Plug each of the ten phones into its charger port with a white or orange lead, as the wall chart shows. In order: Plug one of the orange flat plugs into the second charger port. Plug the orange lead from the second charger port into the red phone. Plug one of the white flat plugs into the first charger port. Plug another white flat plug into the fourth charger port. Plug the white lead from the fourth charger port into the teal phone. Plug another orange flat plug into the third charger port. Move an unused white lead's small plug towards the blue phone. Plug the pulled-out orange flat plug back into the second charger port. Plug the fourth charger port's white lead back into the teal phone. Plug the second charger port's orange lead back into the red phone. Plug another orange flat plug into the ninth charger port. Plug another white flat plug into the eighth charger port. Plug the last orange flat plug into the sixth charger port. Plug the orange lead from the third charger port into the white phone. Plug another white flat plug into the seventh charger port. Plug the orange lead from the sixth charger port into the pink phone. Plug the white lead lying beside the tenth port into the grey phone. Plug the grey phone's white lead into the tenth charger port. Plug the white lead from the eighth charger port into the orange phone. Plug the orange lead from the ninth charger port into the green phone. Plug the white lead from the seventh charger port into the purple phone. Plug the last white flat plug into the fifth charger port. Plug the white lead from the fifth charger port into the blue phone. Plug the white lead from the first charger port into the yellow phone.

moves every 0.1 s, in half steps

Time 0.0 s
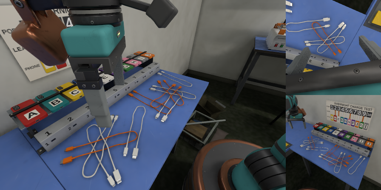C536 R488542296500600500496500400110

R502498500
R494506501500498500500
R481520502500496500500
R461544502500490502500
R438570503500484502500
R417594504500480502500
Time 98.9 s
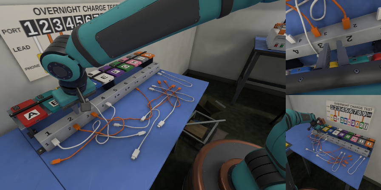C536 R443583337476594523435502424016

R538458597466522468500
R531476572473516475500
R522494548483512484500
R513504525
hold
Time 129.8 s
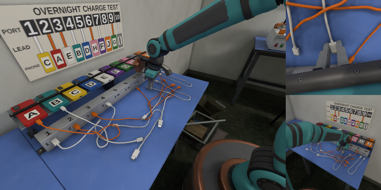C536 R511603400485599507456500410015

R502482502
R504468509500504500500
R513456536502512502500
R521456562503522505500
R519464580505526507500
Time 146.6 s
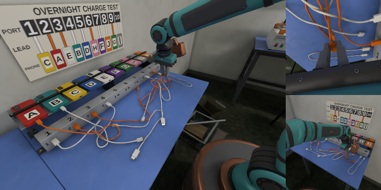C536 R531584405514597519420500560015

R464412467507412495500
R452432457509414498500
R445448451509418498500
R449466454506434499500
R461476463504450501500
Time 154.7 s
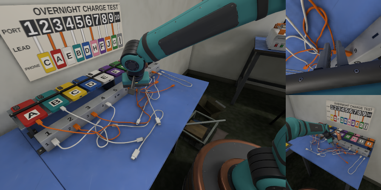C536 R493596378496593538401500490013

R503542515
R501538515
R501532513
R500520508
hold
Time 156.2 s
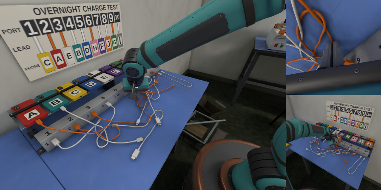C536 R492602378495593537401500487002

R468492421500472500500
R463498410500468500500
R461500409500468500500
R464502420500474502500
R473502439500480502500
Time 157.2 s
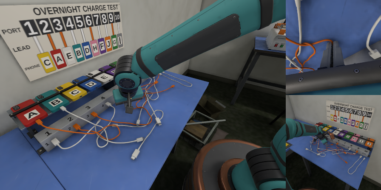C536 R483603359487593534406500465002

R502498498500500500510
R502498498500500500506
hold
hold
hold
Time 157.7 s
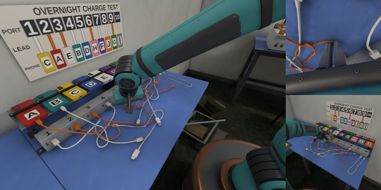C536 R483603359487593534406500465007

hold
R500494500
R500482500
R500468502502502500517
R497448512509510504500
R491434523519520506500
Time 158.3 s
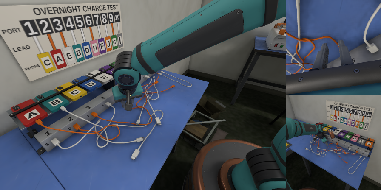C536 R483598360487592536406500467024

R486438534527530508500
R484450537531534507500
R487474532527530506500
R491496521520520504500
R497504512512512503500
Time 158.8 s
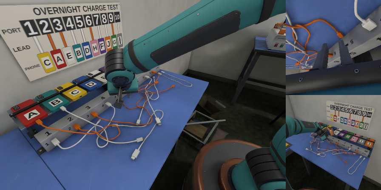C536 R480592366492585553401500484024

hold
hold
hold
hold
R498500500500488500497
R494500499500474500500
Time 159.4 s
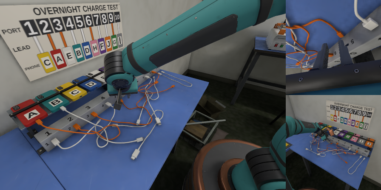C536 R480592366492584554401500485021

R488502499500458500500
R486502499500446500500
R486504499500448500500
R490502500500456502500
R494500499500472502500
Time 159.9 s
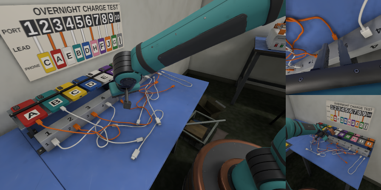C536 R477593366477584549410501457021

hold
R500498498
hold
hold
hold
R498510508500498500500
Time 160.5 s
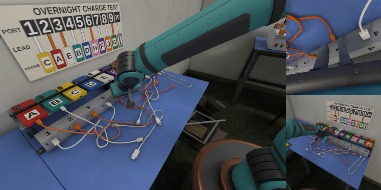C536 R477594366473584548413500451021

R497522516
R493534523
R490538525502498500500
R491536523
R492532519
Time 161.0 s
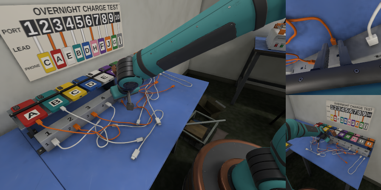C536 R475600370473584548413500450021

R495520513
hold
hold
R500500500500500500479
hold
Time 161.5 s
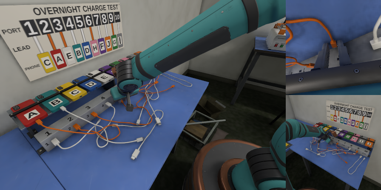C536 R475602372473583548413500450011

hold
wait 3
R510482492
R519464488
R517426489500492500500
R507396495500482500500
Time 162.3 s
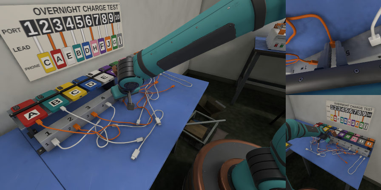C536 R476599370472583548414500450011

R490384508500464500500
R478386518500448500500
R470402522500438500500
R468432526500442500500
R466460525500454500500
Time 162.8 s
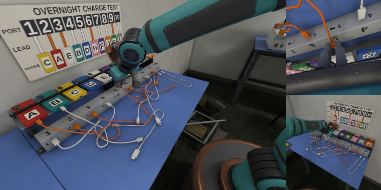C536 R473579373460584537433501426011

R466486525
R469496522
R478500516
hold
hold
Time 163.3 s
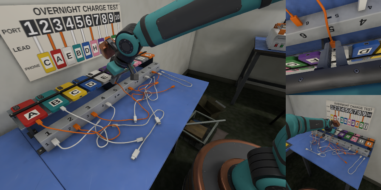C536 R467578377456584532442501419011

hold
R502496498
hold
hold
R500498498502498500500
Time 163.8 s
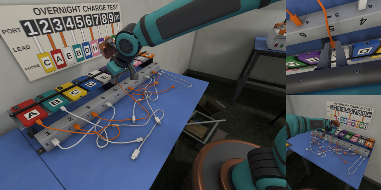C536 R467578377456584532442501419011

R496498501504496501500
R491500504506494499500
R489500506506494499500
R488500508
R488498508
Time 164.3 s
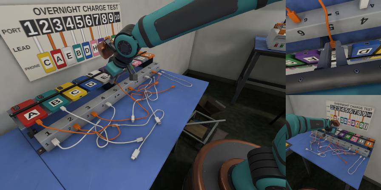C536 R466579378456583533444503417011

R488496510
R483496511
R480498514
hold
R502498500500500500500
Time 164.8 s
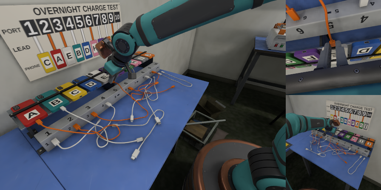C536 R464578379457584533444504417011

R505500497502500502500
R505500497
hold
hold
hold
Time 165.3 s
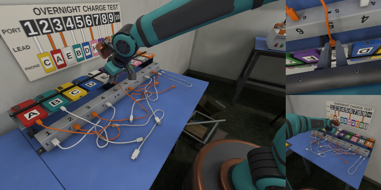C536 R464578379456583533444504417011

hold
R508498493502500502500
R514498491
R515498489
hold
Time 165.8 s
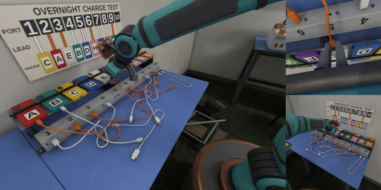C536 R466579378455583534444504417011

hold
hold
hold
R500496500
R497494503500502508500
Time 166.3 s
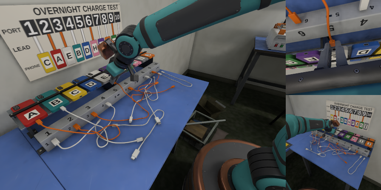C536 R466578377455583534444504417011

R492492507501504515500
R490492508501504515500
R490494508502502511500
R490496508
R490498508
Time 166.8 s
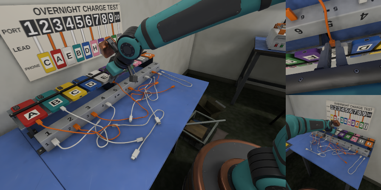C536 R464578379450579535443500418011

R488498508
R488498510
hold
R490498508
hold
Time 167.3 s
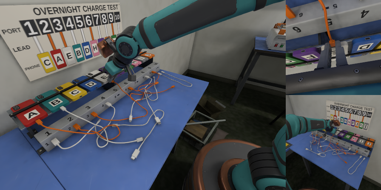C536 R463578380451580535443500418011

hold
R498498502502500502510
R498498502502500502505
R502498500
R507492495
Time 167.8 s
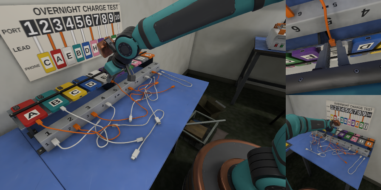C536 R463578380450579535443500418016

R507478495
R508462493500494500509
R516458483498478498500
R529464470495458493500
R542480458494440489500
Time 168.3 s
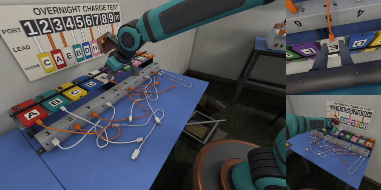C536 R465572378448581528453501412025

R550496450493426484500
R555506445493416484500
R565514439496406483500
R572522434498398481500
R579526431501392478500
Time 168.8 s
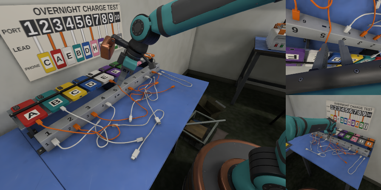C536 R477575367451587497508501400025

R581530432503388476500
R584532435507386477500
R586534437509386477500
R587534440513386480500
R587534441516386481500
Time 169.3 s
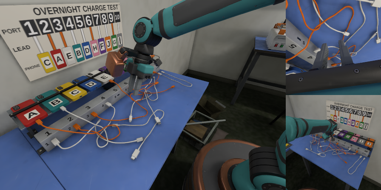C536 R492581355475594475573501431025

R586532443518386484500
R586532445521386486500
R585532447523388491500
R583532449522390493500
R574530455521400497500
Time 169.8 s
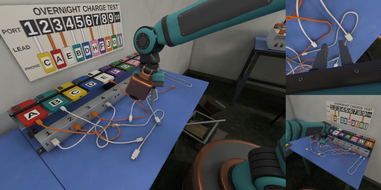C536 R507588345499598480600501498025

R564530463519412498500
R547530474515436499500
R531532482508458500500
R517524489504478501500
hold
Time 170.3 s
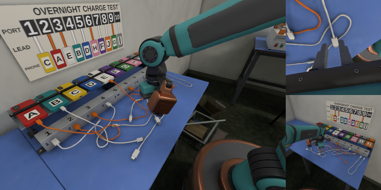C536 R514593341504599489594500534025

R505504497500496500500
hold
hold
hold
R503510495504500501500
R506520491506502501500
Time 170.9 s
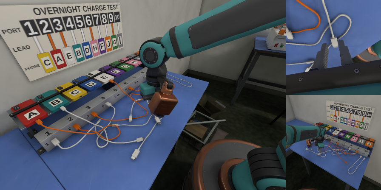C536 R515594341504599489594500535025

R509532488507502504500
R507538487
R506538491
R504534493502500500500
R503522497
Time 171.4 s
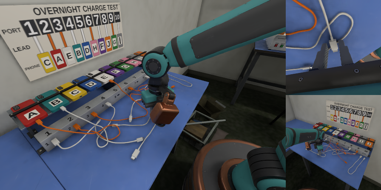C536 R516601339503600492594500534025

hold
hold
R502500500500500500475
hold
hold
